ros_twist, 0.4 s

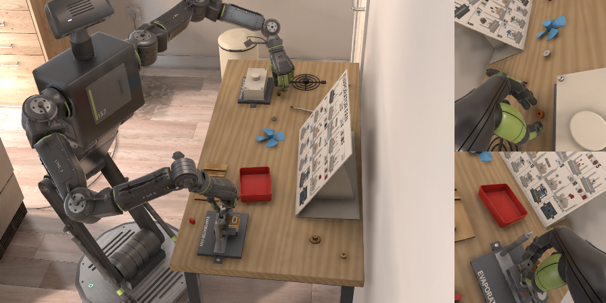R 558 -39 955, -1 -1 -100, 47 88 -1, 11, tips 15 34 124, 24 60 125, 6 60 124, -10 40 63, -21 40 57. L 317 627 900, -1 -1 -100, -85 52 0, 28, tips 15 -25 124, 23 -68 125, 6 -68 125, -10 -40 66, -22 -39 60. Base. Camera 1350 -926 2193, -49 58 -65, 80 60 -7

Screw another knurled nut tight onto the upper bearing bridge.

right_twist: {linear: {x: 0.000, y: 0.002, z: 0.002}, angular: {x: 0.00, y: -0.02, z: -1.93}}
right_gripper: {position: 0.000}
right_thumb: {thumb_x: 0.001, thumb_y: -0.001, thumb_z: 0.000}
right_index: {index_x: 0.000, index_y: 0.000, index_z: 0.000}
right_middle: {middle_x: -0.002, middle_y: -0.004, middle_z: -0.002}
right_ring: {ring_x: 0.000, ring_y: 0.001, ring_z: -0.009}
right_little: {little_x: -0.001, little_y: 0.000, little_z: -0.004}
left_twist: {linear: {x: -0.001, y: 0.000, z: 0.001}, angular: {x: 0.00, y: 0.00, z: 0.00}}
left_gripper: {position: 0.028}
left_thumb: {thumb_x: 0.000, thumb_y: 0.000, thumb_z: 0.000}
left_index: {index_x: 0.000, index_y: 0.000, index_z: 0.000}
left_middle: {middle_x: 0.000, middle_y: 0.000, middle_z: 0.000}
left_ring: {ring_x: 0.000, ring_y: 0.000, ring_z: 0.000}
left_little: {little_x: 0.000, little_y: 0.000, little_z: 0.000}
cmd_vel: {linear: {x: 0.000, y: 0.000}, angular: {z: 0.000}}
